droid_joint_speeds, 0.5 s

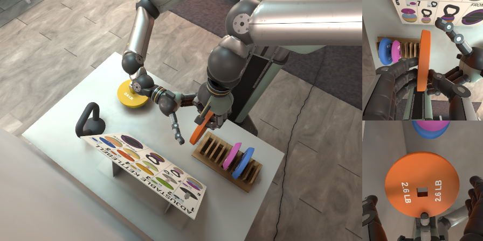R joints -2 50 -11 110 -47 37 -58, 445 -134 270, 19 98 -1, -98 19 0, 126, tips 0 -91 135, 23 87 139, 0 88 138, -23 86 139. L joints 122 -7 -109 92 -67 31 -92, 451 -108 338, 0 1 -100, -20 -98 -1, 12, tips 0 15 144, 23 -14 147, 0 -14 146, -23 -14 146. Torso joints 818. Base. Camera 761 -92 899, -42 -13 -90, -41 91 6

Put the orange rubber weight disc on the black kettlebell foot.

[0.04, -0.06, -0.05, 0.02, 0.02, -0.09, 0.02, 0.00, 0.000, 0.011, 0.008, 0.000, -0.014, 0.008, 0.000, -0.014, 0.008, 0.000, -0.014, 0.008, 0.00, 0.00, 0.00, 0.00, 0.00, 0.00, 0.00, 1.00, 0.000, 0.000, 0.000, 0.000, 0.000, 0.000, 0.000, 0.000, 0.000, 0.000, 0.000, 0.000, 0.000, 0.000, 0.000, 0.000]
